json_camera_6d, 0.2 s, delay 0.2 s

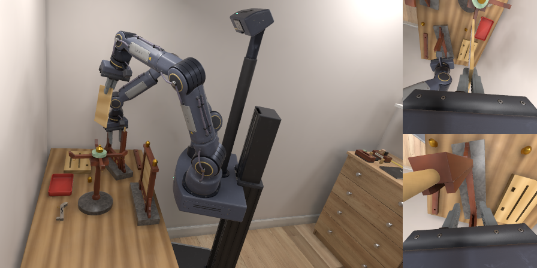R -439 33 1413, -16 86 48, -78 18 -59, 41. L -376 -174 1111, -48 72 50, -78 -8 -63, 5. Base. Camera 817, 20 -90 -39
{"right": {"position": [-0.439, 0.033, 1.413], "rotation": [0.599, 0.471, -0.647, -0.784, 0.181, -0.594], "gripper": 0.041}, "left": {"position": [-0.376, -0.174, 1.111], "rotation": [0.411, 0.689, -0.597, -0.775, -0.080, -0.627], "gripper": 0.005}, "base": [0.000, 0.000, 0.000]}

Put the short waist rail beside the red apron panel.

{"right": {"position": [-0.391, 0.022, 1.453], "rotation": [0.469, 0.577, -0.668, -0.831, 0.033, -0.555], "gripper": 0.044}, "left": {"position": [-0.366, -0.194, 1.209], "rotation": [0.438, 0.756, -0.486, -0.762, 0.027, -0.647], "gripper": 0.000}, "base": [0.000, 0.000, 0.000]}
